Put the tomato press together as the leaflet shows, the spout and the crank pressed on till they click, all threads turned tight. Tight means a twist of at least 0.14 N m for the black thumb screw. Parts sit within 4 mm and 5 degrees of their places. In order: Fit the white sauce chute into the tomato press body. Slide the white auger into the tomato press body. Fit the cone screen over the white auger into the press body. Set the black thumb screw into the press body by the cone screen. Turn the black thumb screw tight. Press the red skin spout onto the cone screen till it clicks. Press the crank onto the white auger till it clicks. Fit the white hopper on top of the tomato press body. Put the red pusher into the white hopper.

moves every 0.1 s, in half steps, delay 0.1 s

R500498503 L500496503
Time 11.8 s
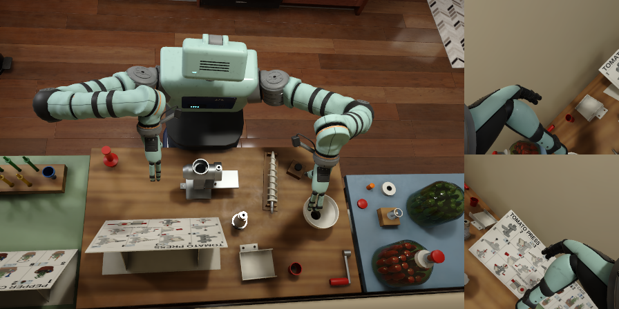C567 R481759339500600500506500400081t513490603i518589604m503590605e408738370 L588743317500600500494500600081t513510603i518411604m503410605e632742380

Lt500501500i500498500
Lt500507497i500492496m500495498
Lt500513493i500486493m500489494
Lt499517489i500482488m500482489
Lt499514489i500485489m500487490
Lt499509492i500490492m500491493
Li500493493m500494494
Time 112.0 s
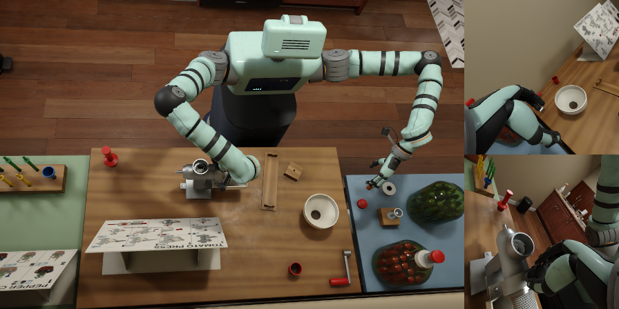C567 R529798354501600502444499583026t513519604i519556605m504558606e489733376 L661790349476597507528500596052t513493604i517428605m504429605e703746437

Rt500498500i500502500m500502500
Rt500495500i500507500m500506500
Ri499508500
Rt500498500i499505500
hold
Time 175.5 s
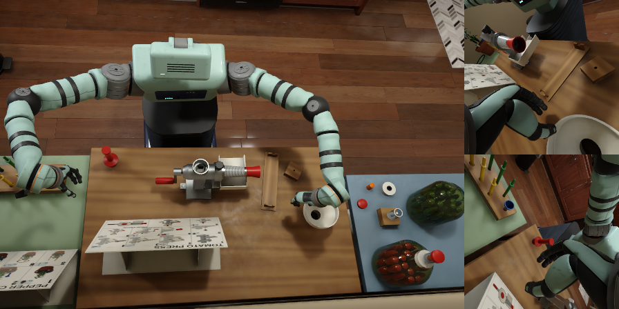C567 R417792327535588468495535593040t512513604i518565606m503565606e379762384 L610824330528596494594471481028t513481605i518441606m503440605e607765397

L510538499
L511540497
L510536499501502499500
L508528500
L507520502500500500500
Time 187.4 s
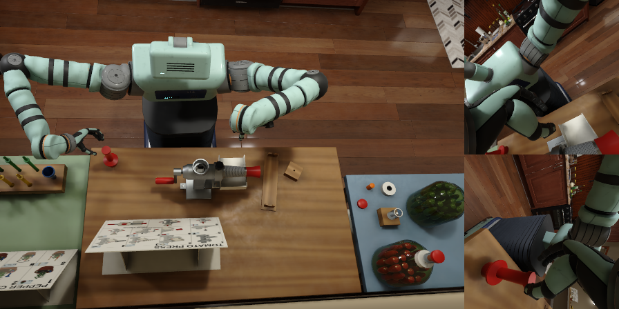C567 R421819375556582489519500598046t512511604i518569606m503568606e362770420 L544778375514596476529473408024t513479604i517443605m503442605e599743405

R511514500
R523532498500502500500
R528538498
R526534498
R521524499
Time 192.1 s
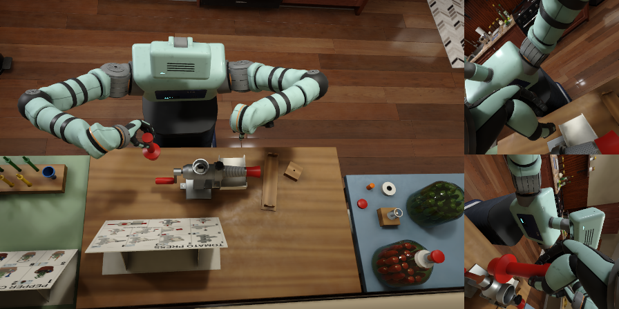C567 R474760358556582489520500598017t513522604i517553606m503550605e393751377 L544778375514596476529473408024t513479604i517443605m503442605e599743405

R568416507
R575426503
R582438496
R589470486
R591508479
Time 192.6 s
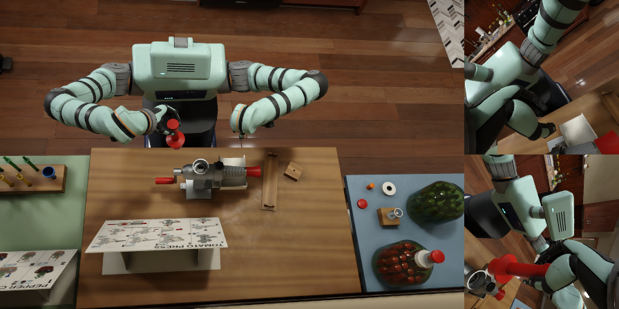C567 R494739358556582489520500598017t513522604i517553606m503550605e417740373 L544778375514596476529473408024t513479604i517443605m503442605e599743405

R575548477
R556576480t502521493m500495498
R530582488
R511576495
R503558500e485520487
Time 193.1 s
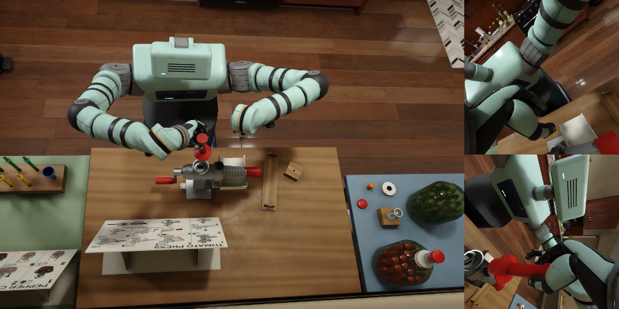C567 R513753353556582489520500598016t512523604i517553606m503550605e429744366 L544778375514596476529473408024t513479604i517443605m503442605e599743405

R501538501e492514491
R499518501
R499508501
R499504501
R497502503
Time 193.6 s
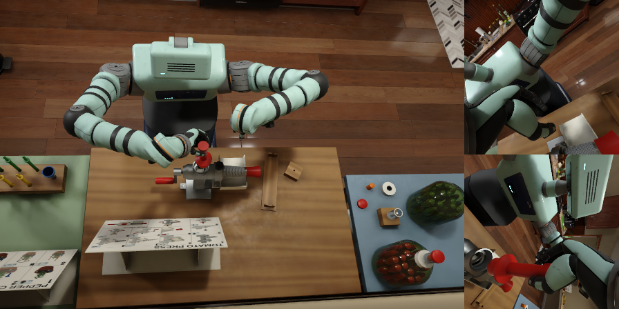C567 R514763353556582489520500598016t512523604i517553606m503550605e426748364 L544778375514596476529473408024t513479604i517443605m503442605e599743405

R497502503
R497502503
hold
R500498503
hold
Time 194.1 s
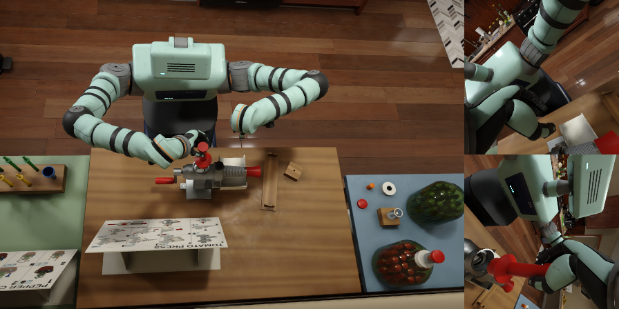C567 R514764353556582489520500598016t512523604i517553606m503550605e425749364 L544778375514596476529473408024t513479604i517443605m503442605e599743405

hold
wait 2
R497496503
R496496504
hold
R497498503
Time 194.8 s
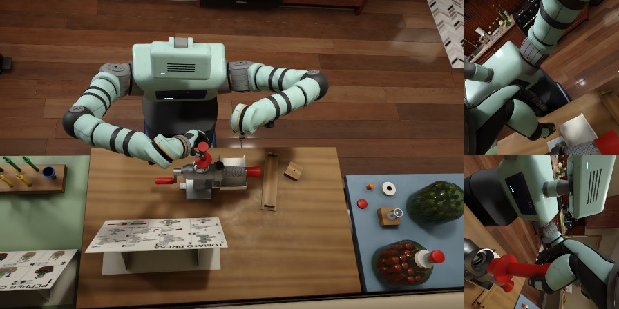C567 R514764353556582489520500598016t512523604i517553606m503550605e425749364 L544778375514596476529473408024t513479604i517443605m503442605e599743405

hold
hold
R489494483
R475494463
R453506451
R433520448500500503500
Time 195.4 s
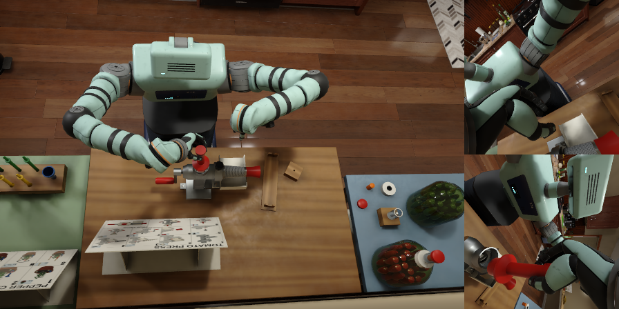C567 R510764347556582489520500598016t512523604i517553606m503550605e423750363 L544778375514596476529473408024t513479604i517443605m503442605e599743405

R419534464
R413548490
R412556510501500501500
R416560522
R419562531e422524528
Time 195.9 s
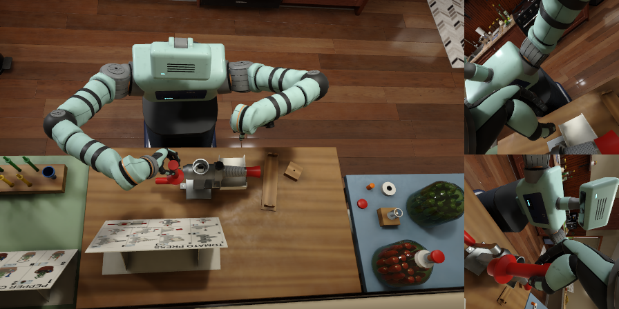C567 R490775341555583489520499598016t512523604i517553606m503550605e408756365 L544778375514596476529473408024t513479604i517443605m503442605e599743405

R423562535501498504500
R421560537
R421562537
R420560535501500504500
R420558535
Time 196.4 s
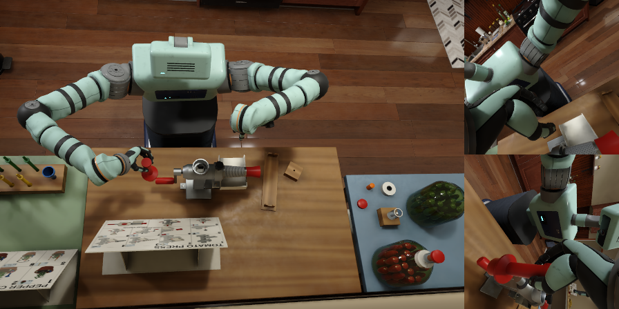C567 R466795351554583489520499598016t512523604i517553606m503550605e382765378 L544778375514596476529473408024t513479604i517443605m503442605e599743405

R417556535
R417554535
R419554534503498503500
R420556530
R434560524500500503500
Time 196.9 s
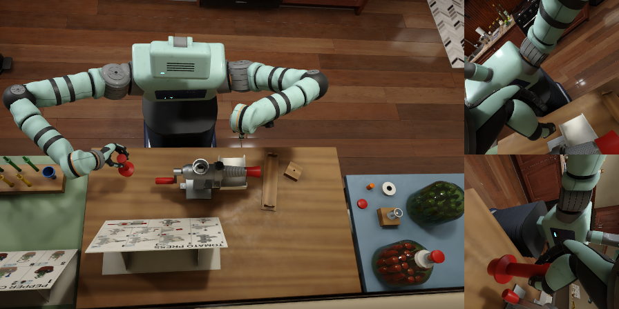C567 R443811359553584491520498598016t512523604i517553606m503550605e369770396 L544778375514596476529473408024t513479604i517443605m503442605e599743405

R452560519500500503500
R473550512
R491540505
R499528501500500503500
R500518503
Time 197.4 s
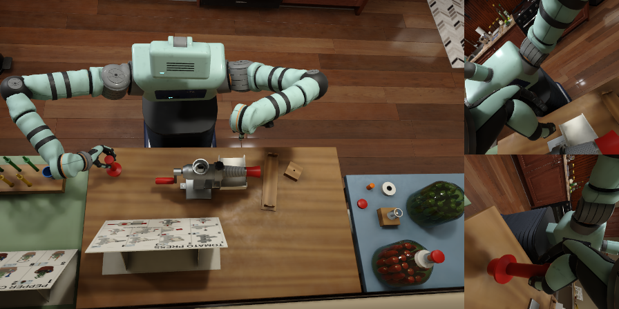C567 R433825362552585491520498598016t512523604i517553606m503550605e366772400 L543778375514596476529473408024t513479604i517443605m503442605e599743405

R501510504
R503504503
R501500501
hold
hold
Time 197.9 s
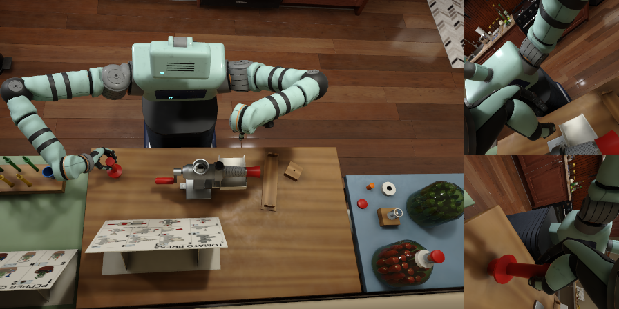C567 R433829362552585491520498598016t512523604i517553606m503550605e367772399 L544778375514596476529473408024t513479604i517443605m503442605e599743405

hold
hold
R503496503
R504494501
hold
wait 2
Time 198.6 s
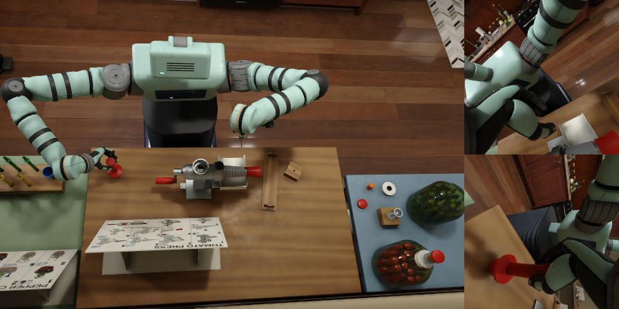C567 R434828362552585491520498598016t512523604i517553606m503550605e367772399 L544778375514596476529473408024t513479604i517443605m503442605e599743405

R500500503
R500502503
R501502501501500501500
R501500501503500500500t502516495i500488496m501497499
Rt501505499i500496499m500499500
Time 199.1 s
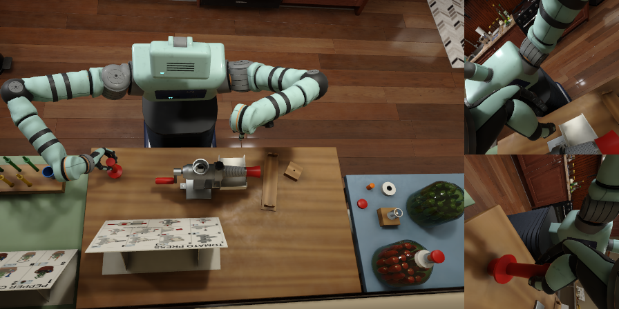C567 R434829362551585492520498598016t512523604i517553606m503550605e367773398 L544778375514596476529473408024t513479604i517443605m503442605e599743405

R500498503t500499500i500501500m500501500
Rt500499500
Rt500499500i499502500m500502500
Rt500498500i500502500m500503500
Rt500495500i500507500m500508500
Rt501490500i500511500m500513500
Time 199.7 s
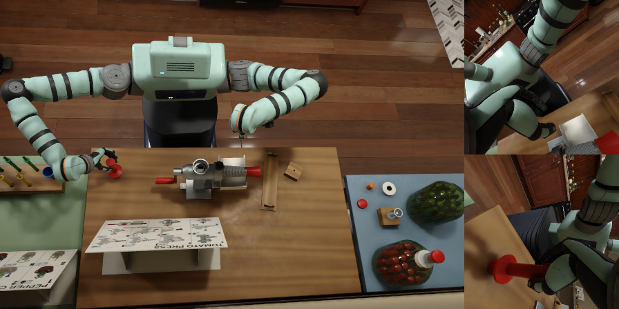C567 R433830362552585492520497598022t512520604i517555606m503553606e367773398 L544778375514596476529473408024t513479604i517443605m503442605e599743405

Rt501486500i500515500m500517500
Rt501487500i500513499m500515499
Rt500493500
hold
Rm501502500
